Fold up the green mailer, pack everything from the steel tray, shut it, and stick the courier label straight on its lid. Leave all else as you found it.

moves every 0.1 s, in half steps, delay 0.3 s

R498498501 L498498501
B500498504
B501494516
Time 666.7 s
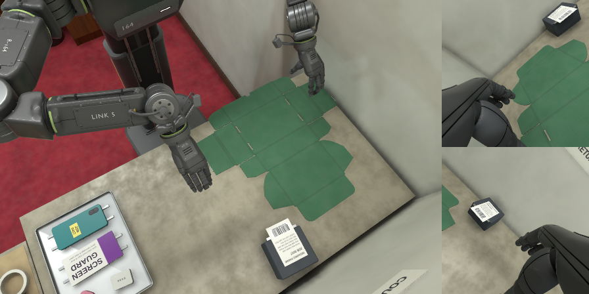C567 R488666308500600500555500417081t513490603i518589604m503590605r489590602l476588586e400611317 L569686385500600500445500583081t513510603i518411604m503411605r489410602l476412586e554652480

B502489532
R494500499 B503483547
B503478559
B504475569
B505473575
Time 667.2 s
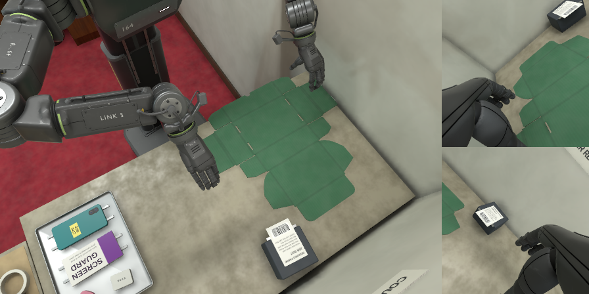C567 R495665309500600500561500421081t513490603i518589604m503590605r489590602l476588586e406611312 L570686393500600500439500579081t513510603i518411604m503411605r489410602l476412586e547652486

B505473576
B504474573
B504476566
B503480556
B503485543
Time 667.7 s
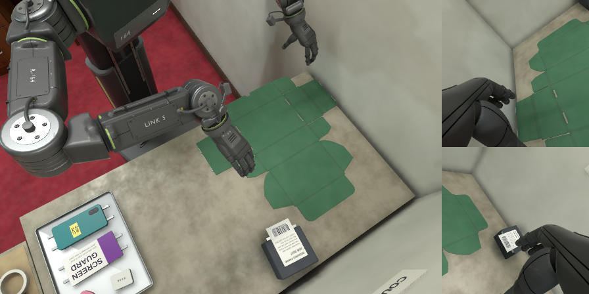C567 R516666318500600500579500439081t513490603i518589604m503590605r489590602l476588586e430611298 L568686418500600500421500561081t513510603i518411604m503411605r489410602l476412586e522652503

B501490527
hold
hold
hold
hold
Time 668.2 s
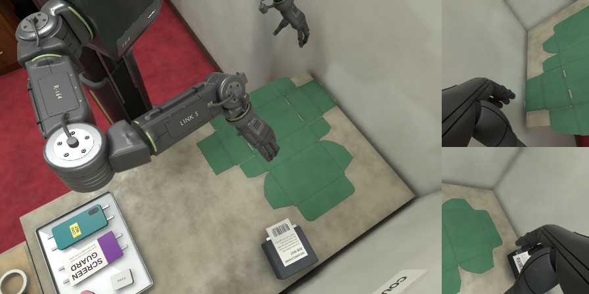C567 R526666325500600500587500450081t513490603i518589604m503590605r489590602l476588586e443611293 L564686431500600500413500550081t513510603i518411604m503411605r489410602l476412586e507652509

hold
hold
hold
R497504500 L497502500
R497516500e501518502 L497516500e500520497
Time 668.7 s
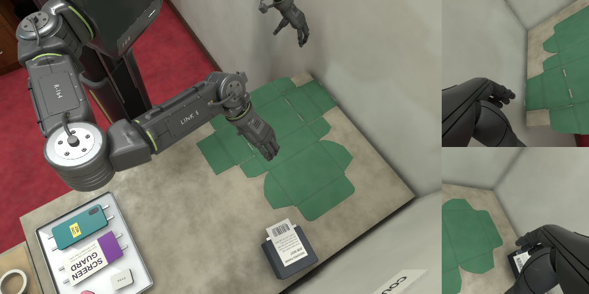C567 R526666325500600500587500450081t513490603i518589604m503590605r489590602l476588586e443611294 L564686431500600500413500550081t513510603i518411604m503411605r489410602l476412586e507652509

R497534500e501536502 L498534501e500536497
R497552500e503552500 L497552500e499552498
R497560500e503556500 L498558501e499556498
R497558500e503556500 L497558500e499556498
R496552501e501552502 L497552502e502554499
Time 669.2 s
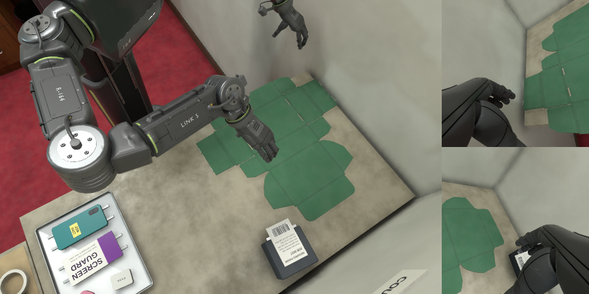C567 R526670325500600500587500450081t513490603i518589604m503590605r489590602l476588586e443616294 L564691431500600500413500550081t513510603i518411604m503411605r489410602l476412586e507656508

R496552501e501554502 L496552501e502556499
R497552500e501556502 L496552501e502558499
R498548501e501554502 L497546500e503556498
R500532500e501542502 L498532501e505542497
L498514501
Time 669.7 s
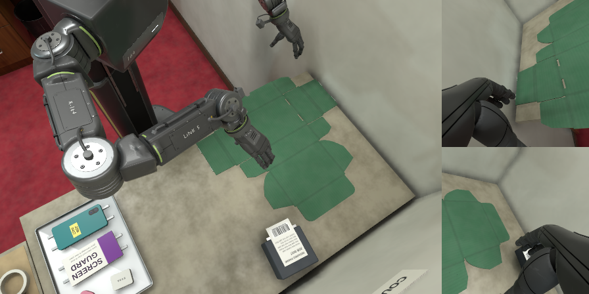C567 R526683325500600500587500450081t513490603i518589604m503590605r489590602l476588586e443627293 L564703431500600500413500550081t513510603i518411604m503411605r489410602l476412586e507668509

R497502500
L497498500
hold
hold
hold
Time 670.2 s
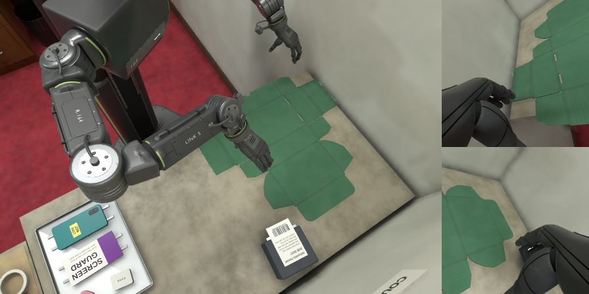C567 R526687325500600500587500450081t513490603i518589604m503590605r489590602l476588586e443632294 L564707431500600500413500550081t513510603i518411604m503411605r489410602l476412586e507673509

Rm500499500
Ri498500500m500487500r500493501l500499501
Ri497500500m500460488r500468497l501483506
Ri496500500m501453471r501447475l505456499
Ri497500500m502464460r502454458l506447476
Rm502484469r502476461l504464460
Ri499500500r501495479l502487468
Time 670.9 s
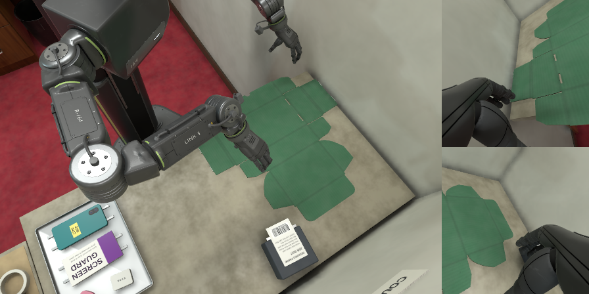C567 R526687325500600500587500450073t513490603i516589604m503562600r489569602l477578590e443633294 L564707431500600500413500550081t513510603i518411604m503411605r489410602l476412586e507673509

Rm500499495r500500491l500500485
Rr500500495l500501495
Rm500500499r500500498 Lm500501500
Rr500500499 Li498500500m500513500r500507501l500501501
Li497500500m500540488r500532497l501517506
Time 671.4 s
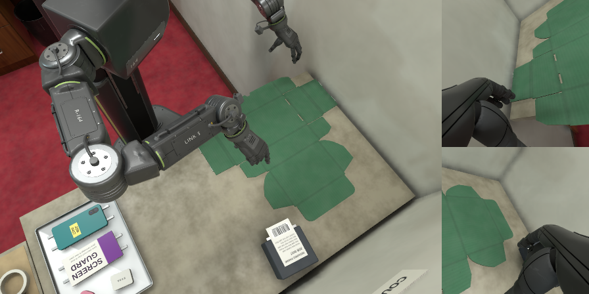C567 R526687325500600500587500450061t513489603i513589604m505537563r491533558l482532553e443633294 L564707431500600500413500550081t513510603i518411604m503411605r489410602l476412586e507673509

Li496500500m501547471r501553476l505544499
Li497500500m502536460r502547460l506553476
Lm502516469r501524458l504536460
Li499500500l502513468
Lm500501495r500500493l500500485
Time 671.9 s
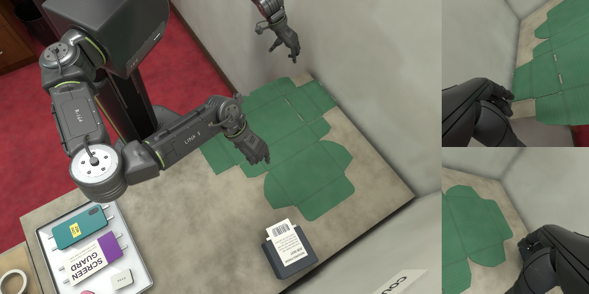C567 R526687325500600500587500450061t513489603i513589604m505537562r491533556l482533551e443633294 L564707431500600500413500550065t513510603i514411604m504455586r491454590l480444590e507673509

Lr501500498l500499495
R498500501 Lr501500499
R500502510500494500500
R506508525500486500500e512528504 Lr500499499
R511514543502474499500e515552504
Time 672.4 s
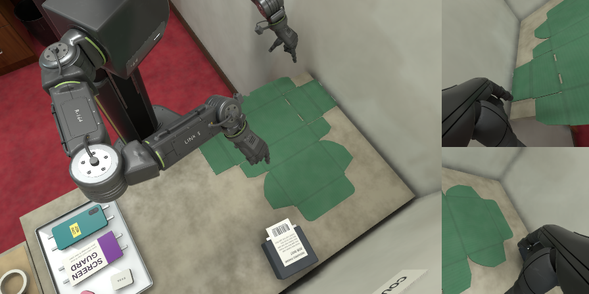C567 R526687325500600500587500450061t513489603i513589604m505537562r491533556l482533551e443633294 L564707431500600500413500550061t513511603i513411604m505463563r492467557l482467551e507673509

R516522560502464499500e517580507 Le500504497
R518526570504456495500e519600513
R519528572503452490500e513618518
R518528566504452488500e503634525
R513528550504458485500e492644533
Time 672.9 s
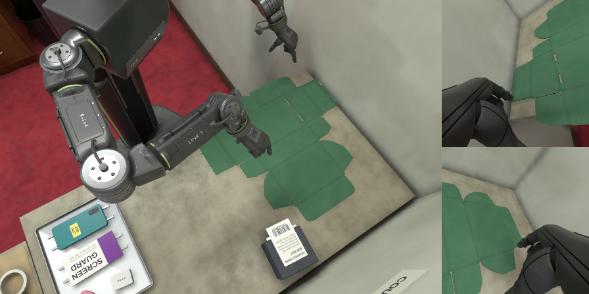C567 R529690334500600501595500467061t513489603i513589604m505537562r491533556l482533551e446643295 L564707431500600500413500550061t513511603i513411604m505463563r492466556l482467551e507673508

R509532526503466483500e477648541
R501538502501474484500e463644548
R494546477498482487500e451634552
R485550462496490488500e445620554
R477554450494496492500e443602551
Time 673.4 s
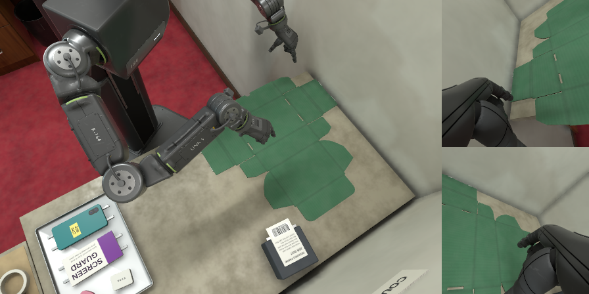C567 R533696344509600504600491496061t513489603i513589604m505537562r491533556l482533551e444672301 L564707431500600500413500550061t513511603i513411604m505463563r492466556l482467551e507674509

R474552450494500495500e448580544
R473544455494502499500e458558537
R481530470496504501500e471536525
R487516482e486518515
hold
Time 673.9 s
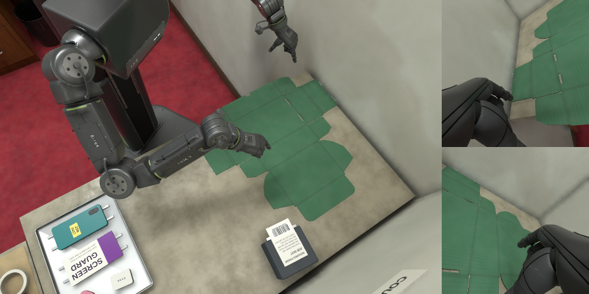C567 R529707335514599502599486501061t513489603i513589604m505537562r491533556l482533551e433693311 L564707431500600500413500550061t513511603i513411604m505463563r492466556l482467551e507674508

hold
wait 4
R496498501
hold
hold
hold
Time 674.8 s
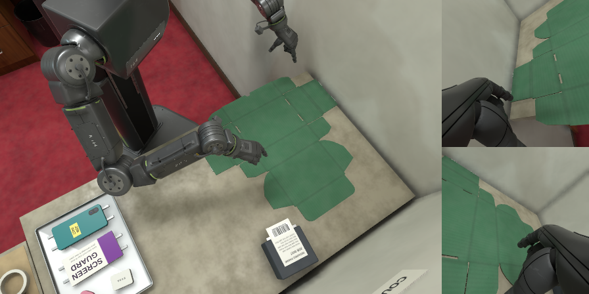C567 R528709332514599500599486500061t513489603i513589604m505537562r491533556l482533551e431695313 L564707431500600500413500550061t513511603i513411604m505463563r492466556l482467551e507673508

R497538500t500502501i500498501 L523508474498528494500t500498501i500502501
R497578500t500507501i500493501 L550518450496556488500t500493501i500507501
R497612500500498500500t500510498i500489496 L571526430494578482500t500490498i500511496
R497612500t500512494i500489493 L579530424495584479500t500488494i500512492
R498580501i500489487 L579536424495584479500i500511487
Ri500496494 L577546428493580480500i500503494
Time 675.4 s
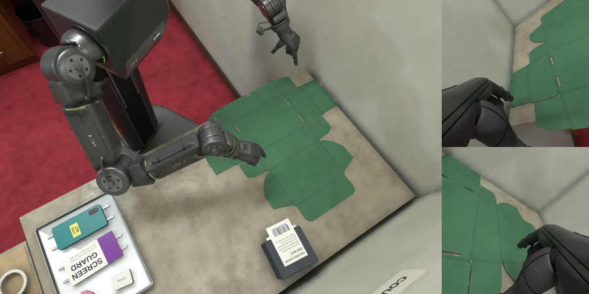C567 R527716332514599500599486500055t513493604i513584605m505537562r491533556l482533551e428698315 L569709426503600499424503565055t513507604i513416605m505463563r492466556l482467551e511676504

Ri499496494 L558578444493562483500i499503494
R497500500t499496490i500499497 L535606463496540488500t499504490i500501497
Rt499499489 L514590482497520492500t499501489
Rt499502493i500500499 L503552493499508496500t499498493
Rt500502498i500499500r500500499 Lt500498497i500501500
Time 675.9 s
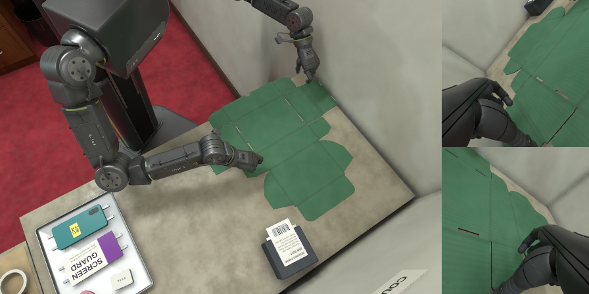C567 R528729332514599500599486501034t514506602i513570593m505537562r491533556l482533551e426700318 L584720412513599490470513595035t514494602i513429593m505463563r492466556l482467551e519683487

Rt500503501i500496500m500500499l500500499 Lt500497501i500504500m500500499r500500499l500500499
Rt500500499i500499500m499500500 Lt500500499i499500500
Rt500501499i500499500m499500500 Lt499499497i500499500
Rt500499498i500502500m500500501
Rt500501498m501500500 Lt500499498
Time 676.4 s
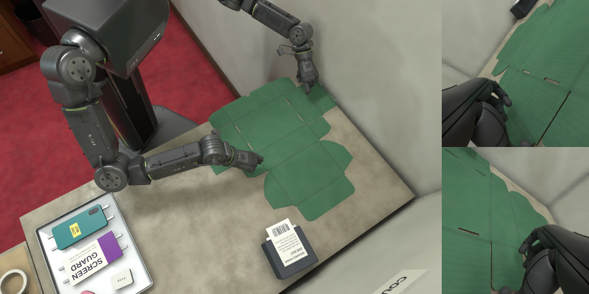C567 R527729332514599500599486501031t513508595i513568591m505537562r491533555l482533550e426700317 L586729410514598489476514596031t513492594i513432591m505463562r492466556l482467550e518686484

Rt500501498 L496496501
hold
hold
hold
R498512501 L499510498
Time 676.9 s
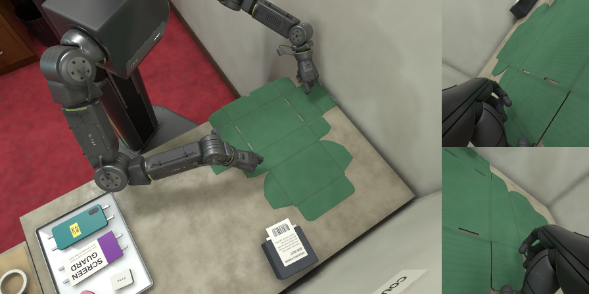C567 R527729332514599500599486501031t513509591i513569591m505537562r491533555l482533550e426700317 L585729410514598489476514596031t513491591i513430591m505463562r492466555l482467550e518686484

R498524501 L499522498
R498534501 L499532498
R498534497 L497534500
R500524486500498500500 L486524498
R500512476500496500500 L472512495500500503500
R502510462499494498500 L458502493500498503500
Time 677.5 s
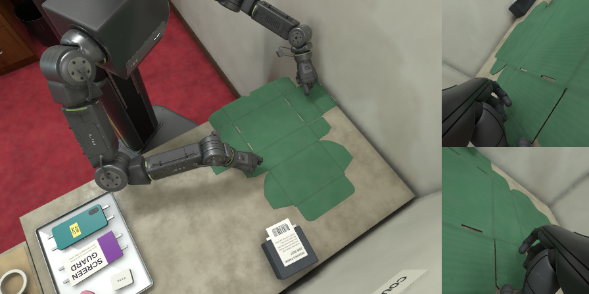C567 R528733333514599500599486501031t513509591i513569591m506536562r491533555l482533550e425701319 L586733410514598489476514596031t513491591i513430591m505463562r492466555l482467550e517687483

R504506453499494498500t498499500 L450502489499498506500t501501500
R505506448500492500500 L441502486
R505506442500492500500t497498500 L434502483499498506500t502501500
R506506439502490499500t496498500 L426502482499498506500t503501500
R508506435500490497500 L421502478497496507500
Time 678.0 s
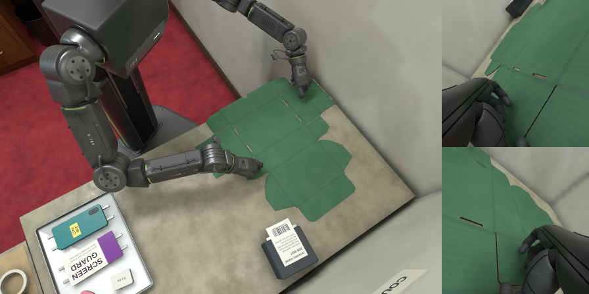C567 R528735327514599500599486504030t515510591i513569591m506536562r491533555l482533550e426699315 L579735409513599489475514596031t511490591i513430591m505463562r492466555l482467550e514688486

R508506435500490497500 L417502476t503502500
R509506437499490498500t497497500 L415502474497498507500t503502500
R509506440500488500500 L417502473497498507500
R509506444500488500500 L419502472497498507500
R508506450500490500500 L424504473497498507500t503501500
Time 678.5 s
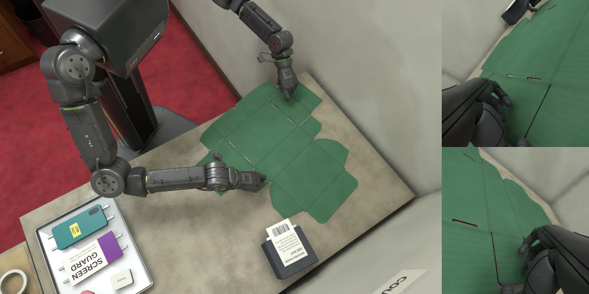C567 R530735315514599502598486511030t513510591i513569591m506536562r491533555l482533550e428694310 L564735405510599488473514595031t512490591i513430591m505463562r492466555l482467550e509690491

R508506455499492498500 L430504474
R508506463500492497500 L439504477498498504500t503501500
R505506469t499498500 L449504480498498504500
R504508478502494499500 L462504485
R502500486 L475496489t504502500
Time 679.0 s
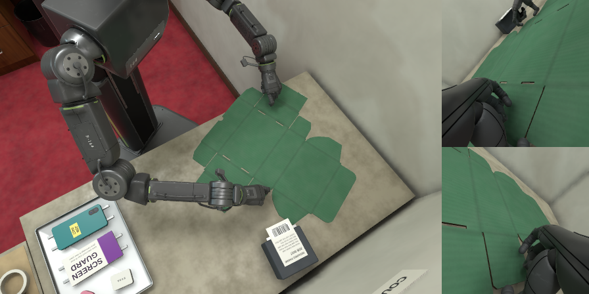C567 R532735305513599502598487518031t512509591i513569591m506536562r491533555l482533550e432690308 L548735400506599487471514595031t512491591i513430591m505463562r492466555l482467550e504693493

R498460494500498500500 L486454488500502503500
R493418505t499498500 L494414477501506502500
R481412528t501500500 L503418442504526499500
R465444552499502498500t502501500 L505458401509548499500t498499500
R459484566500504500500t501502500 L510502365513564501500t497499500m500500501
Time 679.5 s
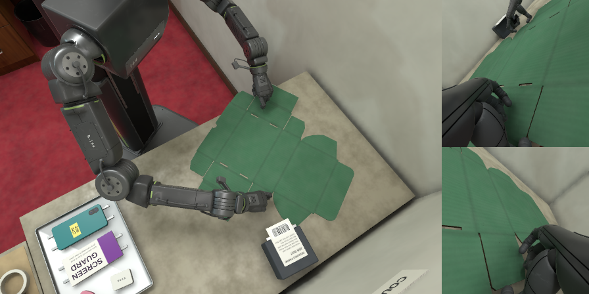C567 R533732301513599503597487520033t511508591i513569591m506536562r491533555l482533550e432688306 L542732397504599487471514595033t516492591i513430591m505463562r492466555l482467550e505693492

R458504569 L513522349514570500500
R458510569503504500500 L513528346514572500500
R457512570502504499500 L512530354513570498500
R455512571 L506532395509550499500
R455512571500504500500 L502536440506528498500
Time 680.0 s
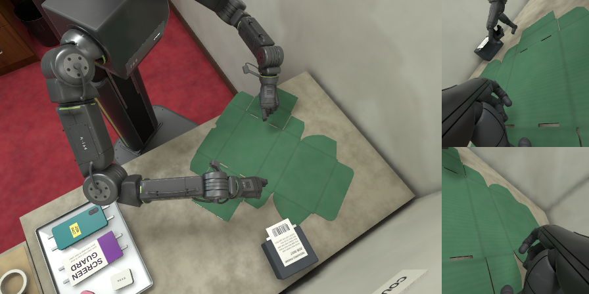C567 R527723312514599502597486519031t512509591i513569591m506536562r491533555l482533550e423689305 L544727374500600494507506600032t513491591i513430591m505463563r492466555l482467550e519693463

R457510570 L499538481502510499500
R458510572501504502500 L499536498
R458512572500504500500 L500526503
R459514571500504500500
R458514569500504500500
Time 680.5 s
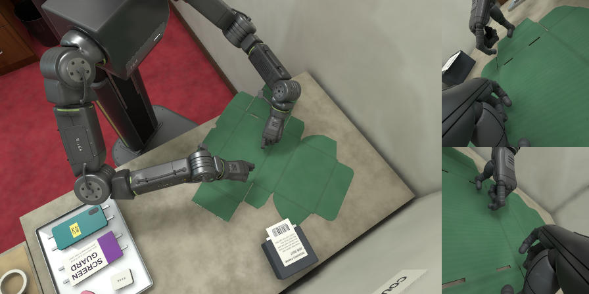C567 R518726326514599502598486516031t512509591i513569591m506536562r491533555l482533550e416694308 L546734357500600500535500594032t513491591i513430591m505463563r492466555l482467550e521690444

R461514569501504502500
R461512569501504502500
R461512569 Lt499500500
R458512569500504500500
R458512569
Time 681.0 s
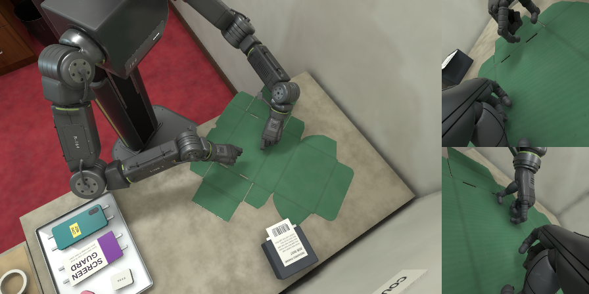C567 R509729341514599502598486512031t512509591i513569591m506536562r491533555l482533550e410699314 L546735357500600500534500594032t513491591i513430591m505463563r492466555l482467550e521690443

R458512569500504500500
R460512565500504500500 Lt498499500
R474508546
R486504525
hold
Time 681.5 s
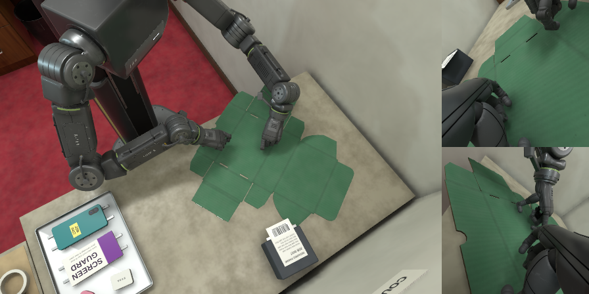C567 R500731356514599501598486510031t512509591i513569591m506536562r491533555l482533550e404705322 L546735357500600500534500594032t513491591i513430591m505463563r492466555l482467550e521690443

Lt498500500
hold
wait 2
Li499500501
R502502499
hold
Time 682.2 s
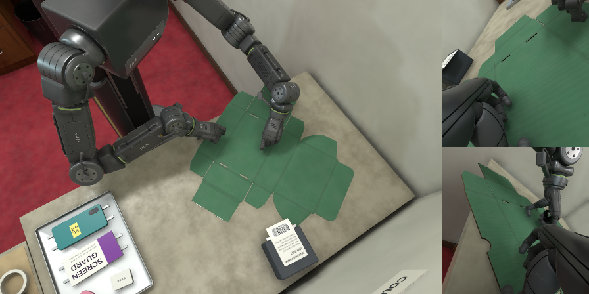C567 R498732360514599501599486509031t512509591i513569591m506536562r491533555l482533550e403706324 L546735358500600500534500594031t513491591i513431591m505463563r492466555l482467550e521690443

hold
Lt497499500
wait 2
R495502503500502500500
R490506507500504500500
R493514507
R501520502
R509518496e507498495
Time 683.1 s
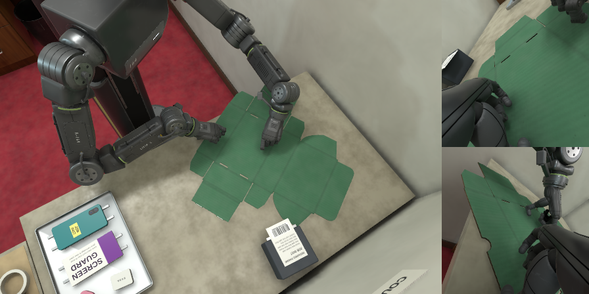C567 R497733361514599501599486508031t512509591i513569591m506536562r491533555l482533550e403706325 L546735358500600500534500594031t513491591i513431591m505463563r492466555l482467550e521690443

R513508491e511498492
R511496492e510496490
R507488495
R497486502
R485492510
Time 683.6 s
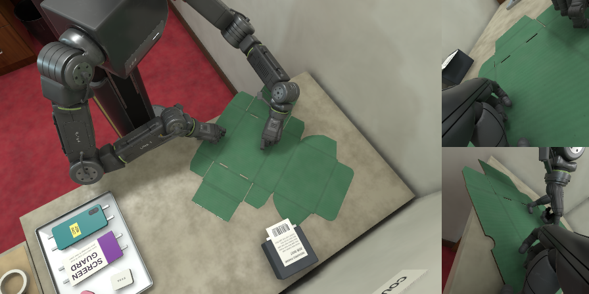C567 R498734360514599501599486507032t514509591i513569591m506536562r491533555l482533550e403706325 L546735358500600500534500594031t512491591i513430591m505463563r492466555l482467550e521690443

R484506509t499501499
R493518505
R508518494 Lt499500499
R517508490
R517498490 Lt499501500
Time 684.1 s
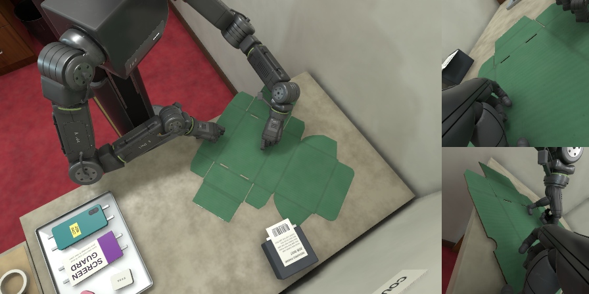C567 R497734361514599501599486507031t513509591i513569591m506536562r491533555l482533550e402706325 L546735357500600500534500594031t512490591i513430591m505463563r492466555l482467550e521690443

R511492492t500499500
R508478494 Lt500501500
R507466495
R511454495
R514448492t498502499
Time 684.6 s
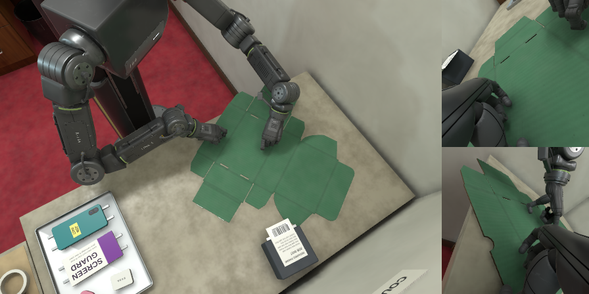C567 R499734360514599501599486507032t514508591i513569591m506536562r491533555l482533550e404706324 L546735357500600500534500594031t512491591i513431591m505463563r492466555l482467550e521690443

R522446489
R528446485t498503499 Lt501501500i500499500
R538450481t498504498
R547456476
R554468472t498506498
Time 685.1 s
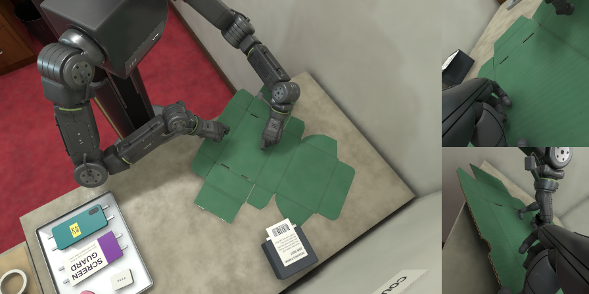C567 R502724358514599501599486507034t514506592i513569591m506536562r491533555l482533550e409705322 L546734357500600500534500594031t511490591i513430591m505463563r492466555l482467550e521690443

R557480469t498505498 Lt503502500
R555494463t498505498
R555506456 Lt505502501i500500501
R550520450 Li500501501
R545520449 Lt506502500
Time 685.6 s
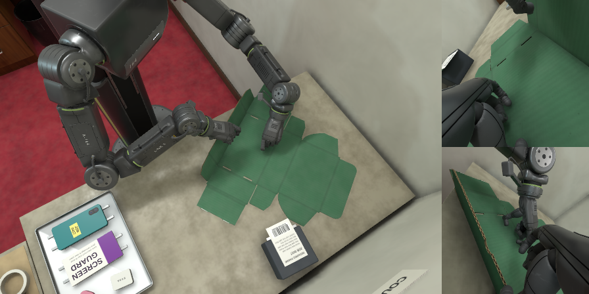C567 R511718352514599501599486507031t513510591i513569591m506536562r491533555l482533550e419703319 L546735357501600500535500594031t510490591i513430591m505463563r492466555l482467550e521690443

R534520454t499500499
R525518463
R504508478t499499499 Lt505502500
R479494495
R458484513 Lt504503500
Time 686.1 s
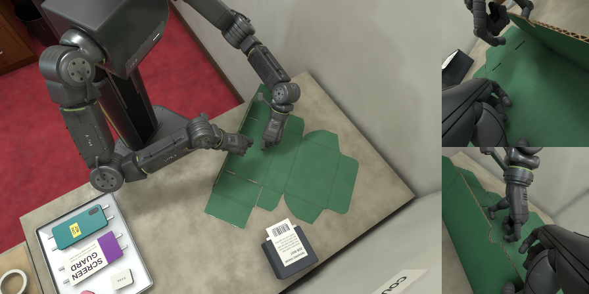C567 R520722342514599501599486507029t513512590i513569591m506536562r491533555l482533550e422701317 L546735357500600500535500594031t512490591i513430591m505463563r492466555l482467550e521690443

R445482527t498499500
R444488532t498498500 Lt504503500
R447496533
R463500524
hold
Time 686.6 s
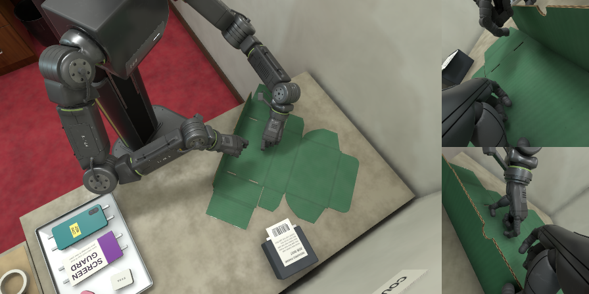C567 R513720344515599501599485507030t512510591i513569591m506536562r491533555l482533550e416701316 L546735357500600500535500594031t513491591i513431591m505463563r492466555l482467550e521690443

R495500506
Rt501499499
hold
Lt505503500
hold
